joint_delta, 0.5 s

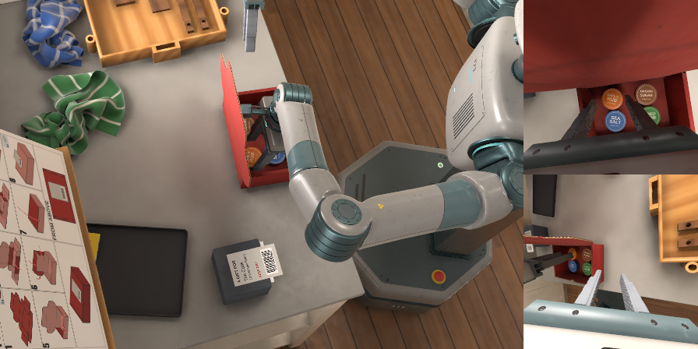R joints 96 39 -89 87 -63 78 -143, 652 -133 136, -9 46 -88, 16 -87 -47, 44. L joints 110 29 -113 113 -92 73 -79, 596 132 63, 20 7 -98, 32 -95 0, 68. Torso joints 582. Base. Camera 672 849 1616, -6 -39 -92, -99 -11 11

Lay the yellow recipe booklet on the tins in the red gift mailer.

R500500500499500501500500 L600663471680409547511503 B500500500
